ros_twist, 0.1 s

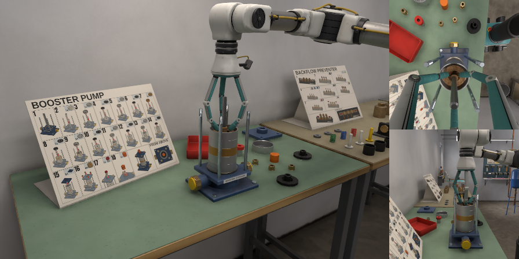R 488 210 189, 0 0 -100, -82 57 0, 31, tips 0 -22 200, 19 11 199, -19 11 199. Camera -149 811 458, 75 -58 -31, -61 -79 1

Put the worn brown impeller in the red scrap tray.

twist: {linear: {x: 0.000, y: 0.000, z: 0.000}, angular: {x: 0.00, y: 0.00, z: 0.00}}
gripper: {position: 0.031}
thumb: {thumb_x: 0.000, thumb_y: 0.000, thumb_z: 0.000}
index: {index_x: 0.000, index_y: 0.000, index_z: 0.000}
middle: {middle_x: 0.000, middle_y: 0.000, middle_z: 0.000}
